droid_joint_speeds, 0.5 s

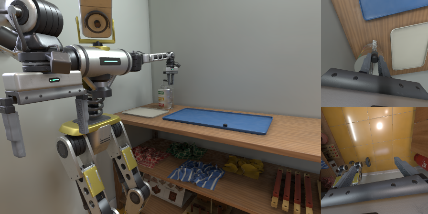R joints -16 117 8 107 112 -74 19, 376 -413 212, 0 0 -100, 0 -100 0, 110. L joints 82 128 -81 66 -86 95 -91, 2 730 212, 0 0 -100, -49 -87 0, 21. Torso joints 414. Base. Camera 723 -593 332, -52 83 -20, 85 52 -4

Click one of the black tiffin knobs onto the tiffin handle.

[0.00, 0.01, 0.00, 0.00, 0.00, 0.00, 0.01, 0.00, 0.06, 0.00, -0.13, 0.00, 0.00, -0.09, 0.00, 1.00, 0.000, 0.000, 0.000, 0.000]
